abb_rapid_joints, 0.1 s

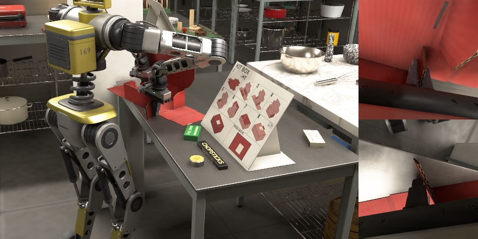R joints 78 39 -120 127 -126 59 -81, 273 -102 821, 3 15 -99, -1 99 15, 0. L joints 89 30 -125 97 -111 51 -102, 455 140 817, 20 -1 -98, 1 100 0, 3. Torso joints 452. Base. Camera -1051 -1400 1583, 69 61 -39, 67 -74 2
T_ROB_R: MoveAbsJ [77.8,39.0,-119.8,127.4,-125.6,59.4,-81.4], vmax, fine, tool0;
T_ROB_R: g_MoveTo 0.0;
T_ROB_L: MoveAbsJ [88.7,29.6,-125.1,97.5,-110.5,51.3,-102.1], vmax, fine, tool0;
T_ROB_L: g_MoveTo 2.5;
Set_torso [452.3];
Set_base [0.0,0.0,0.0];

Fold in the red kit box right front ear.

T_ROB_R: MoveAbsJ [81.9,42.6,-122.1,124.9,-117.8,56.9,-89.9], vmax, fine, tool0;
T_ROB_L: MoveAbsJ [88.0,29.3,-125.4,97.0,-111.8,51.2,-100.5], vmax, fine, tool0;
T_ROB_L: g_MoveTo 0.0;
Set_base [0.1,0.0,0.0];
